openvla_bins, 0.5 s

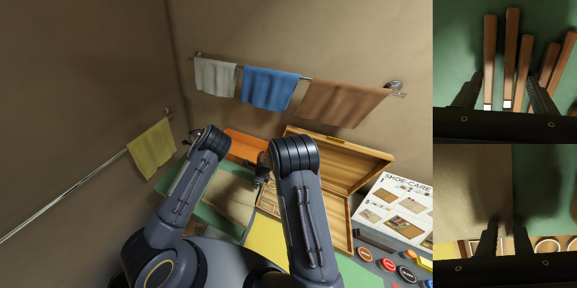R 220 226 795, -1 70 71, 45 -63 63, 19. L -101 115 896, 1 69 73, 49 -64 60, 61. Base. Head 15 45. Camera 736, 0 -71 -71

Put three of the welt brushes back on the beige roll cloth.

128 128 128 128 128 128 44 128 128 128 128 128 128 141 128 128 128 128 128
